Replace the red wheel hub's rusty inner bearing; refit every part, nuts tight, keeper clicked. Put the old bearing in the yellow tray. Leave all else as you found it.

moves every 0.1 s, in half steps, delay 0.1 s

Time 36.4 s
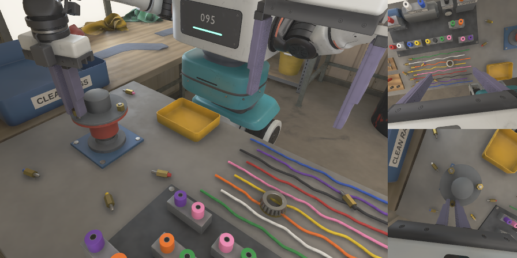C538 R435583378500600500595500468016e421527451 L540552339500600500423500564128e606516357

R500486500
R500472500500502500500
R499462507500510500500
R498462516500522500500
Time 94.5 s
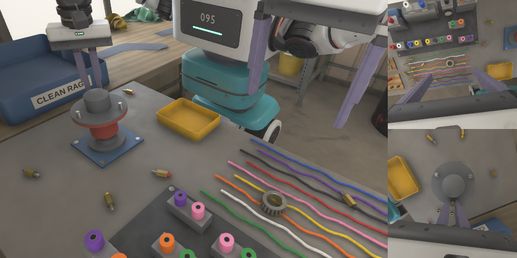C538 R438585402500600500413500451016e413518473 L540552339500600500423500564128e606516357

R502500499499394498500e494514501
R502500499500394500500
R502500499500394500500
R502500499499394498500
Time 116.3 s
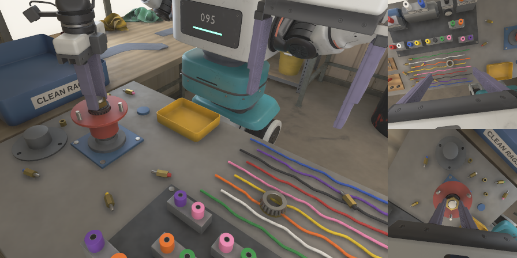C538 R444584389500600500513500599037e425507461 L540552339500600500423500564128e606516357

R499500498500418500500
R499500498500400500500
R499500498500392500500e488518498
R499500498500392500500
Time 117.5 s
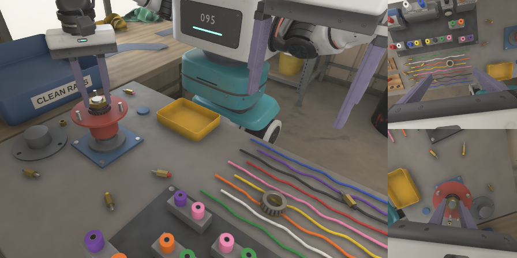C538 R444584389500600500416500446037e418520460 L540552339500600500423500564128e606517357

R499500498500392500500
R499500498500392500500e497512497
R499500498500392500500
R499500498500392500500
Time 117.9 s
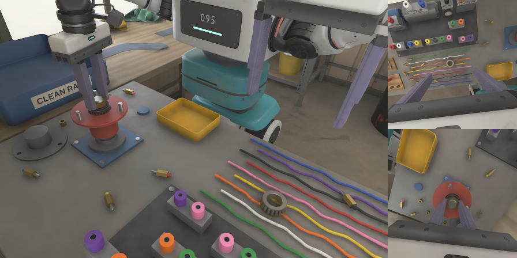C538 R444584389500600500482500402037e417524459 L540552339500600500423500564128e606517357

R499500498500392500500
R499500498500392500500
R499500498500392500500e498508496
R499500498500392500500
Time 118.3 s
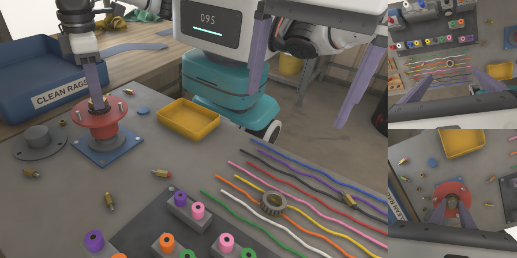C538 R444584389500600500558500419037e416527458 L540552339500600500423500564128e606516357

R499500498500392500500
R499500498500394500500
R499500498500408500500
R499500498500430500512
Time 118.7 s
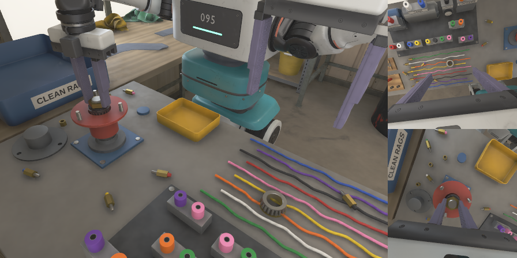C538 R444584389500600500600500491037e416530457 L540552339500600500423500564128e606516357

R499500498500460500500
hold
hold
R500500500500506500500
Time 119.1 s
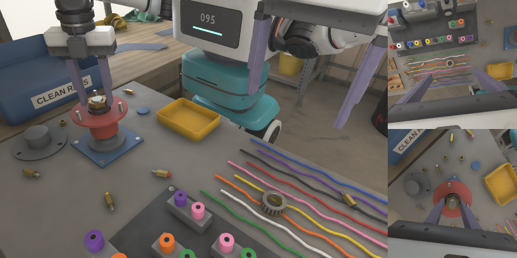C538 R444584389500600500600500509049e416531457 L540552339500600500423500564128e606516357

R501500502500536500500
R500500500500568500500
R500500500500592500500e503482503
R500498500500604500500
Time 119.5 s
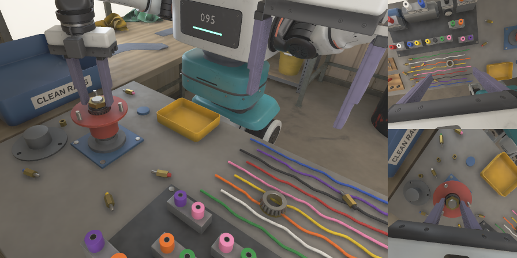C538 R444584389500600500597500474049e416529458 L540552339500600500423500564128e606516357

R501498502500610500500
R500500500500612500500
R500502500500612500500
R500500500500610500500e504482505
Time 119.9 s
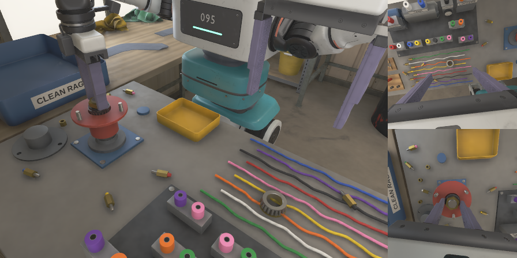C538 R444584389500600500536500407049e417526458 L540552339500600500423500564128e606516357

R500500500500610500500
R502500499499612498500
R500500500499612498500
R500498500500610500500e507480506
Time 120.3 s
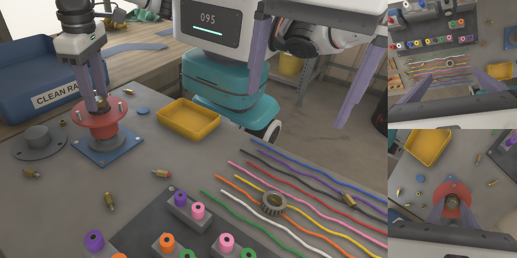C538 R444584389500600500465500406049e417523459 L540552339500600500423500564128e606516357

R500500500500610500500
R500500500500612500500
R498500501500612500500
R500500500500610500500e509476505
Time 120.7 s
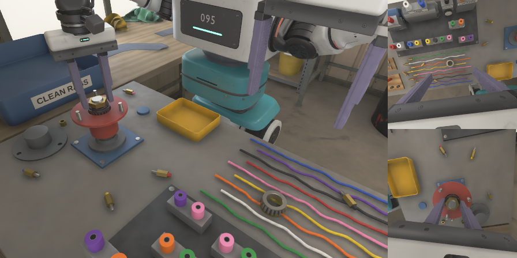C538 R444584389500600500407500464049e419519460 L540552339500600500423500564128e606517357

R500500500500610500500
R500500500500610500500
R500500500500610500500
R502500499500612500500
